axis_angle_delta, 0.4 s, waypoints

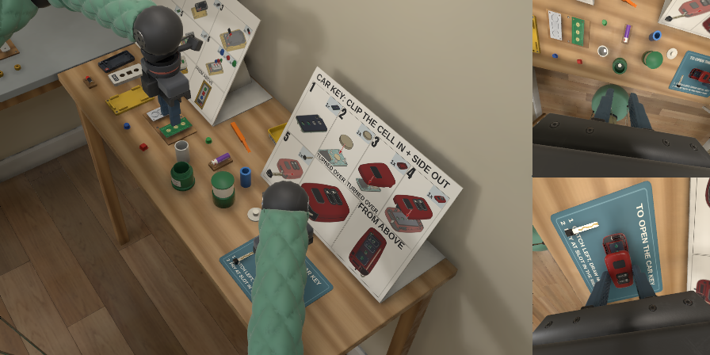R 758 -197 39, 0 0 -100, 99 13 0, 39. L 654 125 235, 0 0 -100, 18 -98 0, 27. Base. Camera 423 -793 1116, 29 58 -76, 90 -43 1

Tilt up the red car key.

right position: -0.1 1.1 -0.1; gripper: 3.2
left position: 0.0 0.0 0.0
base: 0.0 0.0 0.0
